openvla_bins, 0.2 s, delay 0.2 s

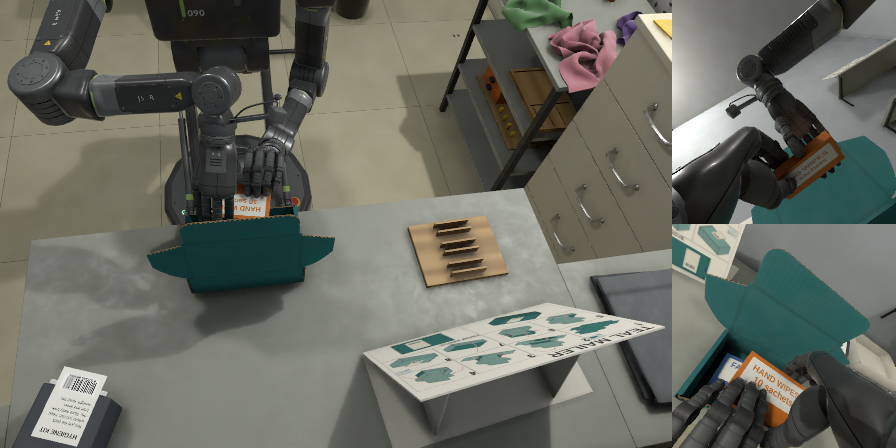R -203 -45 991, -9 41 91, -5 91 -42, 80, tips 15 -2 125, 21 93 126, 4 93 126, -12 96 122, -28 95 107. L -162 -59 1006, -5 88 -48, -1 48 88, 8, tips 16 -34 124, 22 -58 125, 4 -57 125, -12 -56 121, -28 -54 109. Base. Camera 1800, 9 -51 -86

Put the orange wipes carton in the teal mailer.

128 128 128 128 128 128 151 128 129 128 128 125 128 128 129 128 128 128 128 128 128 128 128 128 128 128 128 128 0 128 128 128 128 128 128 128 128 128 128 128 128 128 128 128 128 128 128
